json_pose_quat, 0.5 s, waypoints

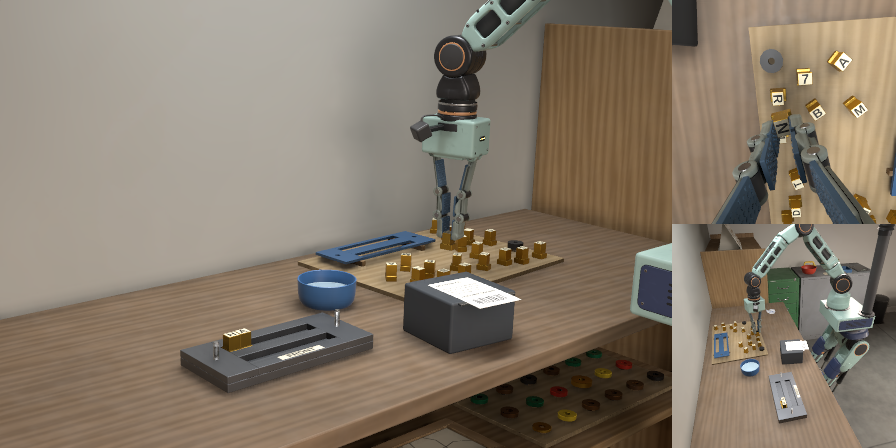R 522 42 909, 1 0 -100, 97 26 1, 14. Base. Camera -521 1166 1298, 74 -62 -25, -64 -77 2
{"arm": {"position": [0.522, 0.042, 0.909], "rotation": [0.003, 0.610, 0.793, 0.001], "gripper": 0.014}, "base": [0.000, 0.000, 0.000]}

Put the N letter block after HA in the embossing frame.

{"arm": {"position": [0.497, 0.245, 0.915], "rotation": [0.000, 0.658, 0.753, -0.001], "gripper": 0.007}}
